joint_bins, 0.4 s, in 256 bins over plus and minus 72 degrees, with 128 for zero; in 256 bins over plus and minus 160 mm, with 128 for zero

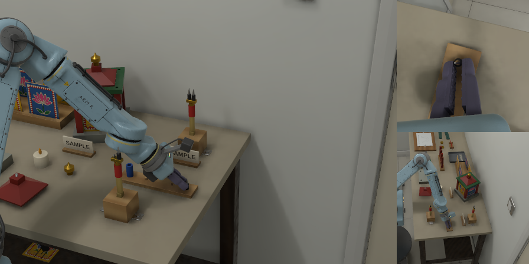R joints -20 44 -52 123 -48 -4 -80, 512 -248 28, 27 -59 -76, -90 -43 1, 8. Torso joints 417. Camera -615 -755 917, 79 33 -52, 37 -93 -1

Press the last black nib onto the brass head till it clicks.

134 109 139 125 118 152 117 0 128
